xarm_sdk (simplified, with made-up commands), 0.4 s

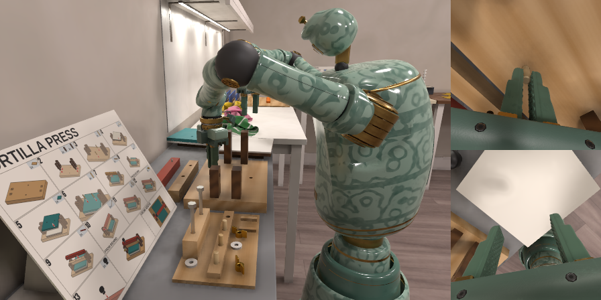R 390 -278 181, 1 0 -100, -58 -81 0, 56. L 483 49 68, -1 -1 -100, -65 76 0, 9. Base. Camera 318 975 397, 13 -95 -29, -99 -13 -1
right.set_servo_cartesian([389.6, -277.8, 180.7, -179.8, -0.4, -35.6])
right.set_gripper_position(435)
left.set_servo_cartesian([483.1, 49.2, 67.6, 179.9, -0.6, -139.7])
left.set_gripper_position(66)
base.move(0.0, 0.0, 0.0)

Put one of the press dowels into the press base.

right.set_servo_cartesian([389.4, -277.7, 180.9, -179.8, -0.5, -35.6])
left.set_servo_cartesian([484.8, 50.2, 66.9, 179.8, -0.6, -139.7])
left.set_gripper_position(2)
base.move(0.0, 0.1, 0.0)
